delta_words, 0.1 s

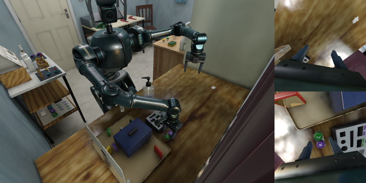R 147 699 456, -1 100 -1, -60 0 80, 55. L 342 510 799, 0 100 0, 96 0 -29, 78. Base. Camera 744, -3 65 76, 100 5 0

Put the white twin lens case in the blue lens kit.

R right 2 down 17 ccw 1 L right 0 B500500500
